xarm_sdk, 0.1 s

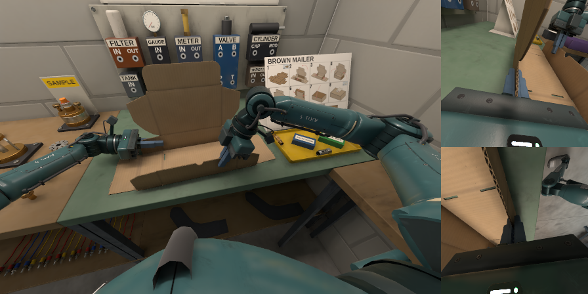R 406 -89 56, 4 41 -91, -100 -5 -6, 3. L 558 109 46, 6 -98 -17, -100 -6 -1, 2. Base. Head -13 42. Camera 109 -18 396, 72 -16 -67, -22 -98 0
right.set_servo_cartesian([406.5, -88.6, 55.8, -176.1, 23.8, -85.7])
right.set_gripper_position(20)
left.set_servo_cartesian([557.7, 109.0, 46.2, -176.6, -80.0, -90.1])
left.set_gripper_position(19)
base.move(0.0, 0.0, 0.0)
head.move(-12.6, 42.4)

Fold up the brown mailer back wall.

right.set_servo_cartesian([409.3, -86.5, 46.7, -175.6, 23.9, -85.8])
right.set_gripper_position(0)
left.set_servo_cartesian([557.7, 107.2, 45.5, -176.2, -80.4, -90.8])
left.set_gripper_position(2)
base.move(0.2, 0.1, 0.0)
